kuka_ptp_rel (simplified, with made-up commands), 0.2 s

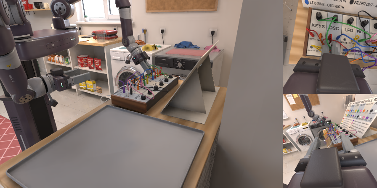R joints 55 65 38 108 -108 -80 -28, 294 -158 1053, 57 82 1, 82 -57 -1, 70. L joints 16 54 28 94 -44 -38 4, 525 223 948, 60 -27 -76, -43 -90 -1, 10. Torso joints 881. Base. Camera 655 -825 1286, -16 89 -42, 99 16 -3

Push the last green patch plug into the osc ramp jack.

R: PTP_REL {A1 -0.21, A2 0.01, A3 -0.05, A4 -0.05, A5 0.19, A6 -0.10, A7 0.09}
L: PTP_REL {A1 0.01, A2 0.79, A3 -0.03, A4 -0.71, A5 0.01, A6 0.01, A7 -0.01}
L: GRIP(0.0)
